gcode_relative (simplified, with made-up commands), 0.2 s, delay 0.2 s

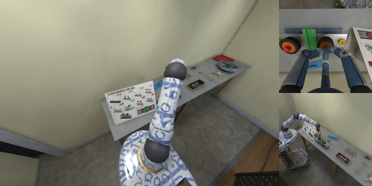R 410 -416 151, 1 0 -100, 50 86 0, 1, tips 0 -6 145, 8 5 146, -8 5 147. Base. Camera 10 113 802, 59 -32 -74, -48 -88 0

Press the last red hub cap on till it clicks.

G91 G1 X0.0 Y0.0 Z0.0 A0.0 B0.0 C0.0 S25.1
